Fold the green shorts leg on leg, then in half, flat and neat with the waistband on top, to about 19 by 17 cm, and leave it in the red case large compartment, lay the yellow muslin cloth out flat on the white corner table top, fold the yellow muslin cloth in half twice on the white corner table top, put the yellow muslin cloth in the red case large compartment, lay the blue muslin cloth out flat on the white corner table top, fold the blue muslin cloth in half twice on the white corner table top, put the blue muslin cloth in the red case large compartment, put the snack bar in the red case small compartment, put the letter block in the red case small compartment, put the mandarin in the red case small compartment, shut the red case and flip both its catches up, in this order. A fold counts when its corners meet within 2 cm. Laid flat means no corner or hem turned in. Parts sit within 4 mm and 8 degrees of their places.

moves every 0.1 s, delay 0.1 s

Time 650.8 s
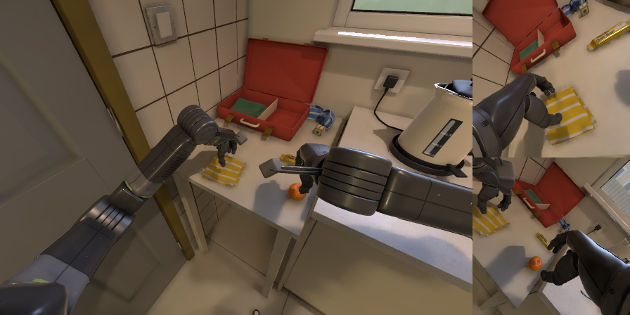C542 R536584326504597524517476596049t515515624i524579625m506579625r490540566l479539560e605563275 L489605368501600504462504408050t515486624i523421626m506421625r490460566l479461559e424597303 E513538

hold
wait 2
L500501499t500497500i500502500m500503500
L501504499500501500500t500495500
L501508498500502500500t500498500m500502500
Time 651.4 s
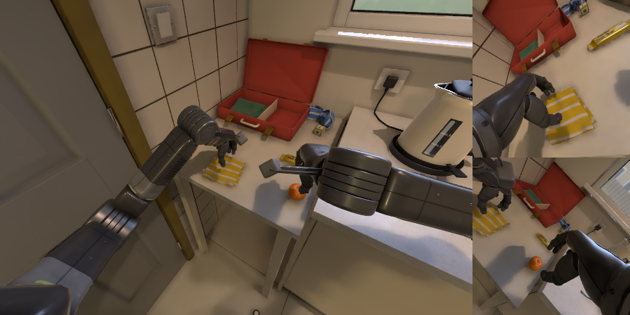C542 R536584326504597524517476596049t515515624i524579625m506579625r490540566l479539560e605564275 L489605368501600504462504408047t515484624i523422626m506422625r490460566l479461559e425598303 E513538

L501511498500503500500
L501512498500503500500
L501512499500503500500
L501509499500503500500
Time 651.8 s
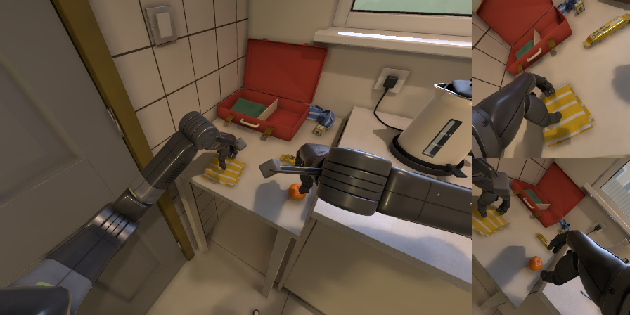C542 R536584326504597524517476596049t515515624i524579625m506579625r490540566l479539560e605564275 L489610368501600504458504409045t515483624i523423626m506423625r490460566l479461559e424600301 E513538

L501507499
L500503499
hold
hold
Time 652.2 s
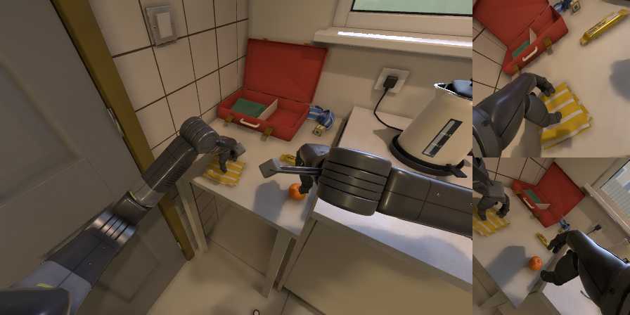C542 R536584326504597524517476596049t515515624i524579625m506579625r490540566l479539560e605564275 L489613368501600503456503410045t515483624i523423626m506423625r490460566l479461559e423601300 E513538

hold
L500499499
L500501499
L500503499
L500504499500501500500
L500503499
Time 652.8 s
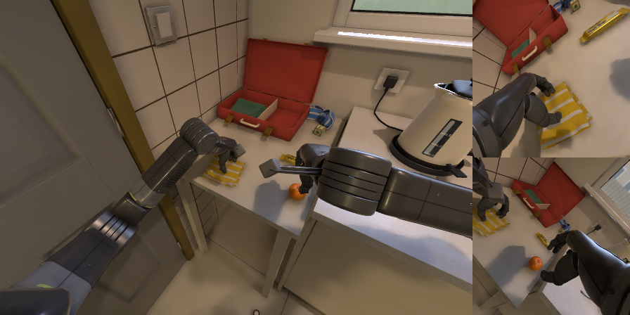C542 R536584326504597524517476596049t515515624i524579625m506579625r490540566l479539560e605564275 L489614368501600503456504410045t515483624i523423626m506423625r490460566l479461559e423601300 E513538

L500503499
L500503499
L500504499
L500503499
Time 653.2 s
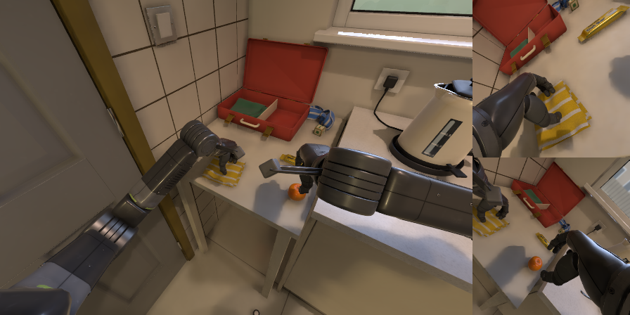C542 R536584326504597524517476596049t515515624i524579625m506579625r490540566l479539560e605564275 L489615368501600503455504411045t515483624i523423626m506423625r490460566l479461559e423602299 E513538

L500499499
hold
hold
hold
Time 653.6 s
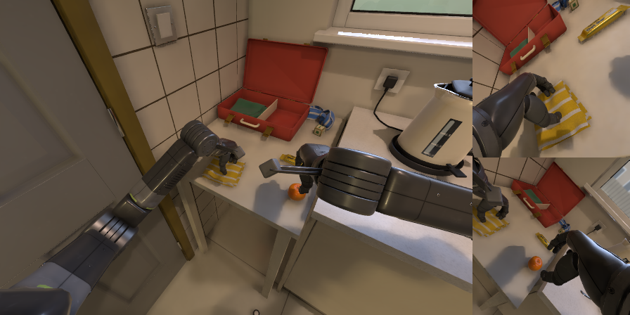C542 R536584326504597524517476596049t515515624i524579625m506579625r490540566l479539560e605564276 L490615368501600503455503411045t515483624i523423626m506423625r490460566l479461559e423602300 E513538

hold
hold
L500499499
hold
L500500499
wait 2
L500500497t499500501
L500501495
L499501493500501500500
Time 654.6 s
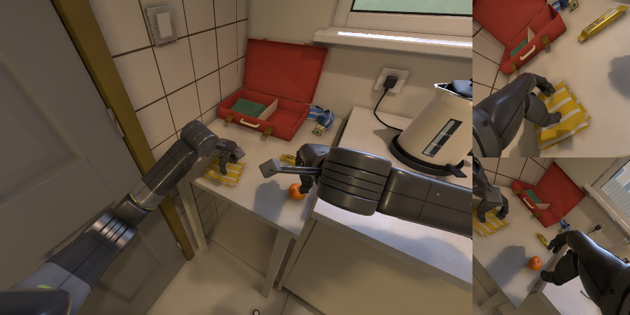C542 R536584326504597524517476596049t515515624i524579625m506579625r490540566l479539560e605564276 L490615367501600503455504411043t514481625i523423626m506423625r490460566l479461559e423602299 E513538

L499501492t501503500
L499501491500501500500
L499501490500501499500t502505500
L500500490500502499500t502505500
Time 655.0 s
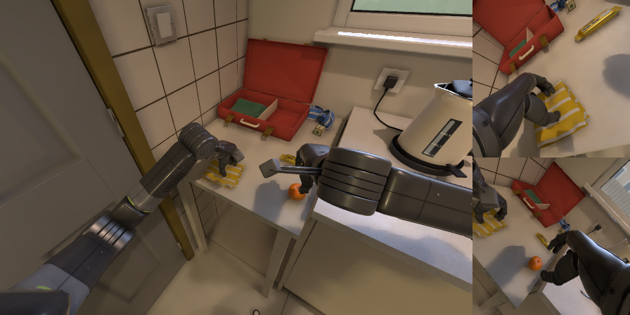C542 R536584326504597524517476596049t515515624i524579625m506579625r490540566l479539560e605564276 L489615364502600503454504411043t514481624i523423626m506423625r490460566l479461559e421603298 E513538

L500500490t502505500
L500501490500501500500t502505500
L499501490500501500500
L499500489500502500500
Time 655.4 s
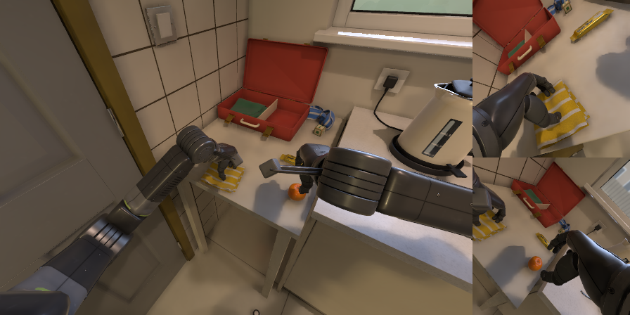C542 R536584326504597524517476596049t515515624i524579625m506579625r490540566l479539560e605564275 L489615361502600503452504412045t515483624i523423626m506423625r490460566l479461559e420604297 E513538

L499500489
L499501490500501500500
L500501490500501500500t501503501
L500501490500502500500
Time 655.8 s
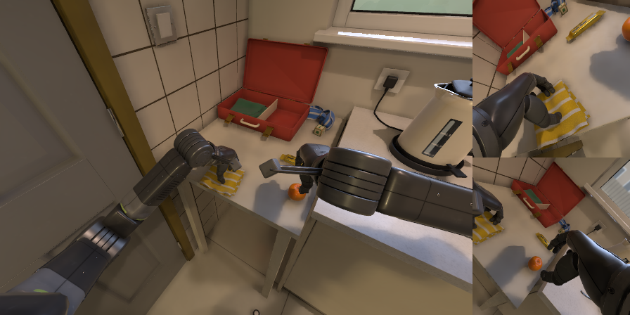C542 R536584326504597524517476596049t515515624i524579625m506579625r490540566l479539560e605564276 L489615357502600503451504413045t515483624i523423626m506423625r490460566l479461559e419605295 E513538

L500501489
L499501489
L499501490500501499500
L499501490
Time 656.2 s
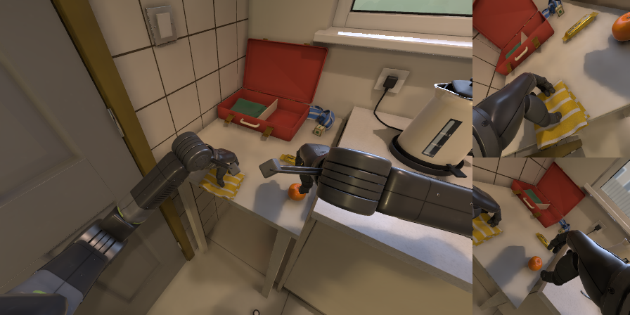C542 R536584326504597524517476596049t515515624i524579625m506579625r490540566l479539560e605564276 L488615353502600503449504414045t515483625i523423626m506423625r490460566l479461559e417605294 E513538

L499501490500502500500
L500501490
L500501491500501500500
L500501492
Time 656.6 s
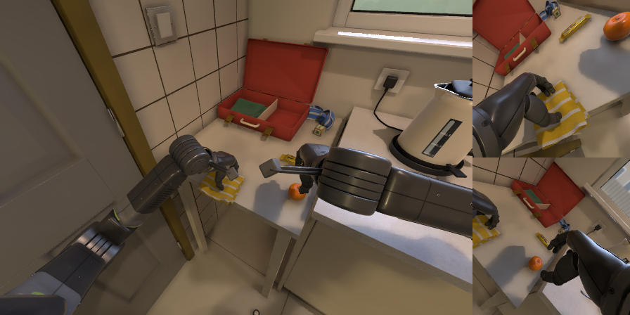C542 R536584326504597524517476596049t515515624i524579625m506579625r490540566l479539560e605564276 L488615350502600503448504415045t515483625i523423626m506423625r490460566l479461559e416606293 E513538

L499501494500501500500
hold
L500501498
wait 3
Lt501504500
L500498499
L500494499
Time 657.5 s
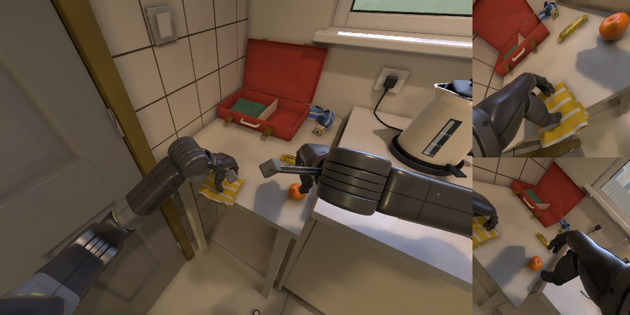C542 R536584326504597524517476596049t515515624i524579625m506579625r490540566l479539560e605564276 L488615349502600503447503415045t515484625i523423626m506423625r490460566l479461559e415606292 E513538

L500489498t500502500
L499486497502500498500t499498500
L498486495504500497500t499502500i500495500m500495500
L496490492508500495500t499505500i500493500m500492500
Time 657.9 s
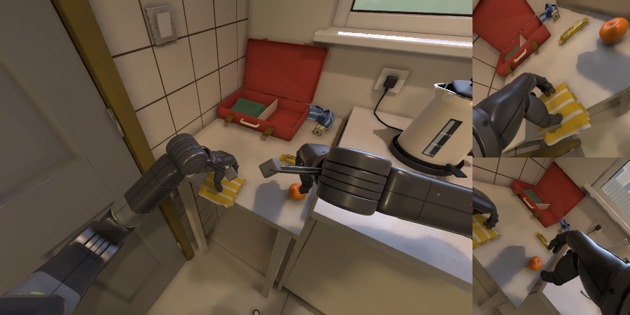C542 R536584326504597524517476596049t515515624i524579625m506579625r490540566l479539560e605564275 L488611349503600504447505415048t515486625i523423626m506423625r490460566l479461559e414605293 E513538

L493493489511500493500t500505500
L491496486512500492500m500497500
L490496484512500492500
L490497483513500492500
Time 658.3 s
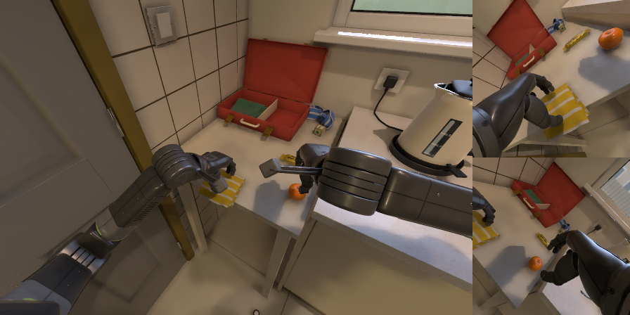C542 R536584326504597524517476596049t515515624i524579625m506579625r490540566l479539560e605564275 L485609345513597519448523418059t515491625i523416626m506416625r490460566l479461559e406609282 E513538

L490498484513500492500
L491499485513500492500
L492500486512500492500
L493501487512500492500
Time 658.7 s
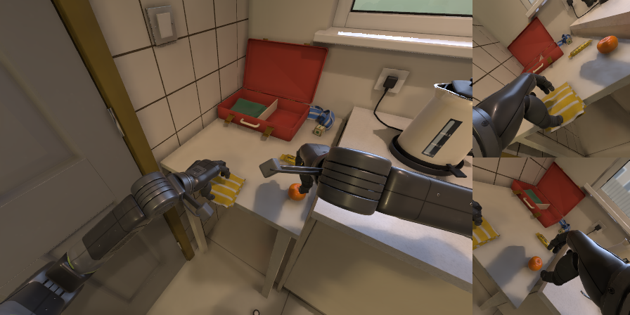C542 R536584326504597524517476596049t515515624i524579625m506579625r490540566l479539560e605564276 L482608340523590536452543423060t515491625i523416626m506416625r490460566l479461559e397611267 E513538

L494502489513500492500
L495503491513500493500
L496505491513500492500
L496506492512499492500
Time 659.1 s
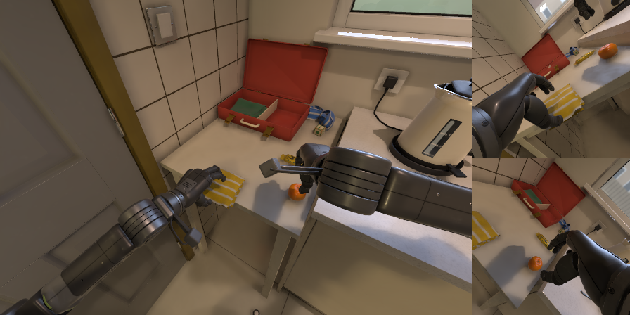C542 R536584326504597524517476596049t515515624i524579625m506579625r490540566l479539560e605564276 L480609336533580551457560433060t515491625i523416626m506416625r490460566l479461559e394614250 E513538

L497509494512499492500
L498513496513500492500
L499518498512500493500
L500517500510500494500
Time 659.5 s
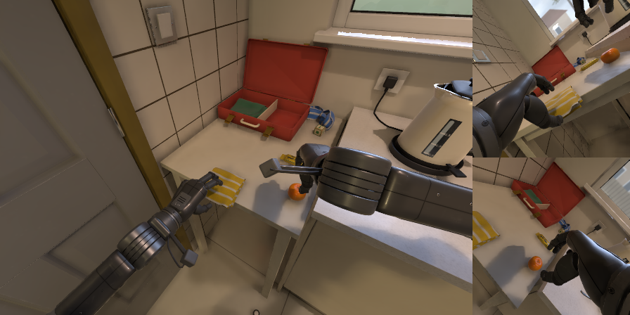C542 R536584326504597524517476596049t515515624i524579625m506579625r490540566l479539560e605564276 L479614335541564565466577446060t515491625i523416626m506416625r490460566l479461559e399618234 E513538

L503513503508500495500
L507507509
L510502514
L510499516
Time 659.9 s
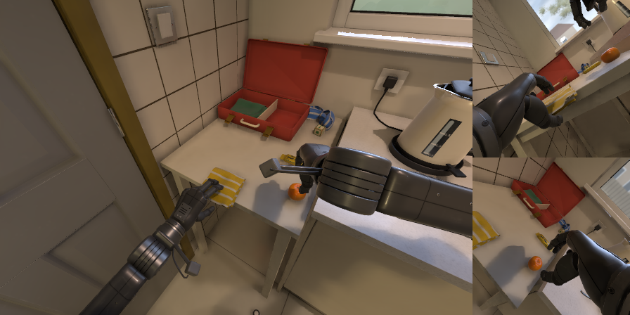C542 R536584326504597524517476596049t515515624i524579625m506579625r490540566l479539560e605564276 L481617337544557569470582452060t515491625i523416626m506416625r490460566l479461559e405621233 E513538

L508500513
L505499507
hold
hold
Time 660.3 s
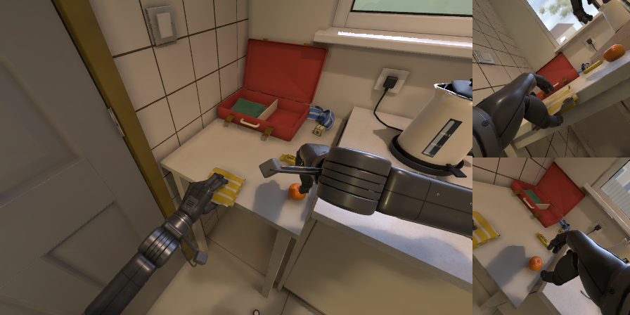C542 R536584326504597524517476596049t515515624i524579625m506579625r490540566l479539560e605564276 L483617341544557569470582451060t515491625i523416626m506416625r490460566l479461559e406623237 E513538

Lt500499500m500501500
Lt500497500
L500500499t500492500i500503500m500504500r500500499l500500499
L499499499t500496500i500504500m500505500r500500501l501500500
L499499498t500496500i500504500m500505500r500500501
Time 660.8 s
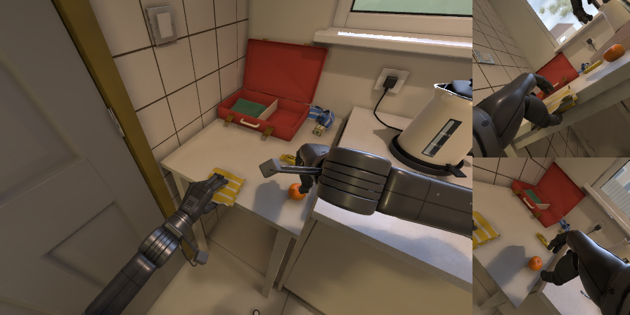C542 R536584326504597524517476596049t515515624i524579625m506579625r490540566l479539560e605564276 L483617341544557569470582451051t515485625i523419626m506419625r490460566l479461559e406623236 E513538

Lt500496500i500505500m500505500l500500501
Li500505500m500505500
L499499499t500496500i500505500m500505500
L499499498t500496500i500505500m500504500
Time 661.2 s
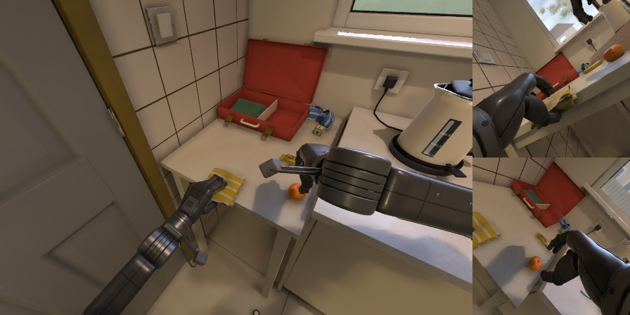C542 R536584326504597524517476596049t515515624i524579625m506579625r490540566l479539560e605564276 L483617341544557569470582451041t515481625i523425626m506426625r490460567l478461560e406622236 E513538

L499499498t500496499i500503499m500502499r500500499l501500499
Lt500499500i500503500m500502500l501500500
L499499499t500496500i500505500m500505500
hold
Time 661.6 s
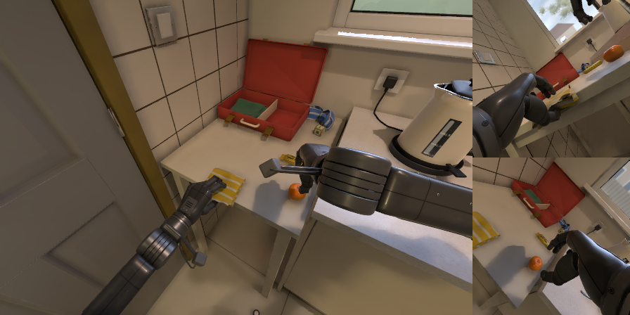C542 R536584326504597524517476596049t515515624i524579625m506579625r490540566l479539560e605564276 L482617340544557569470582451033t515478624i523429626m506430625r490460566l479461560e406622235 E513538

L499499498t500495500i500506500m500505500
Lt499495500m500504500
L500499498t499495500i500505500m500505500
L500499499t500495500
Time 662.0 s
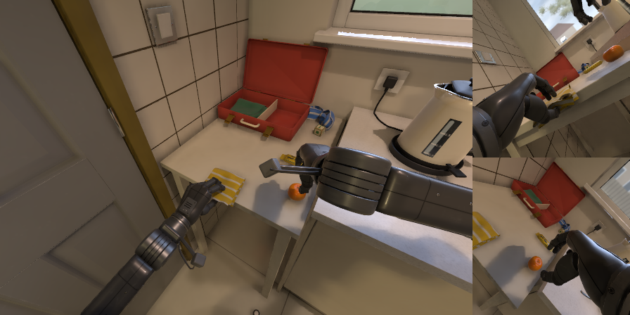C542 R536584326504597524517476596049t515515624i524579625m506579625r490540566l479539560e605564276 L482617340544557569470582451021t515472625i523436626m506436625r490460566l479461560e405622235 E513538

L499499499t500496499i500503499m500502499
L499499498t501491497i500506498m500504498r500499498l500500498
Lt500497500i500503500m500503500r500500501l500501500
Lt500497499i500501500m500501500r499500500
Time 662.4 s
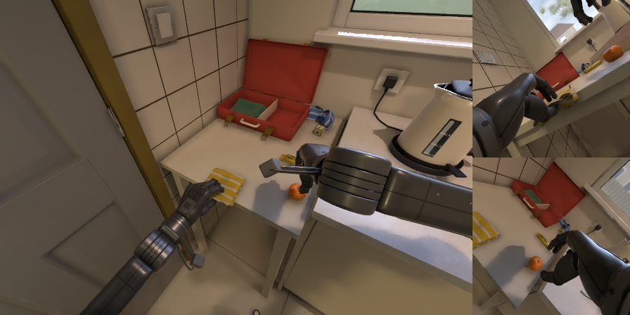C542 R536584326504597524517476596049t515515624i524579625m506579625r490540566l479539560e605564276 L482617339544557569470582451008t516464623i523441624m506440624r490460565l479461559e405622234 E513538

Lt500492498i499503499m500503499r500500498l500499498
Lt501486495i499507497m500506497l501500497
Li499506498r500500497l501500497
Lt501492497r500500497l501500498
